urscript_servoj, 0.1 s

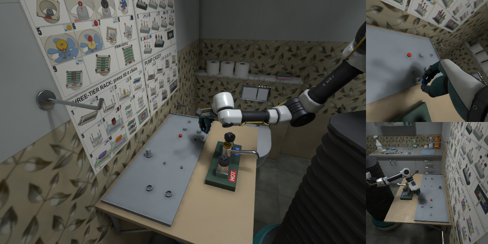R joints 7 22 91 -14 -88 74, 420 -466 98, 0 0 -100, 25 -97 0, 11, tips 15 34 125, 24 61 125, 6 60 125, -10 43 57, -22 41 51. Torso joints 412. Base. Camera 641 253 638, -13 -83 -55, -98 17 -3
servoj([0.1291, 0.3869, 1.5912, -0.2385, -1.5344, 1.2916])
rq_move(225)
set_thumb([0.015, 0.034, 0.125])
set_index([0.024, 0.061, 0.125])
set_middle([0.006, 0.060, 0.125])
set_ring([-0.010, 0.043, 0.057])
set_little([-0.022, 0.041, 0.051])
set_torso([0.412])
set_base([0.000, 0.000, 0.0000])

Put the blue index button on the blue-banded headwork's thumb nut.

servoj([0.0505, 0.3693, 1.8030, -0.2563, -1.6792, 1.2813])
rq_move(255)
set_thumb([0.016, 0.043, 0.122])
set_index([0.023, 0.057, 0.124])
set_middle([0.005, 0.054, 0.123])
set_ring([-0.010, 0.043, 0.056])
set_base([0.000, 0.000, 0.0001])
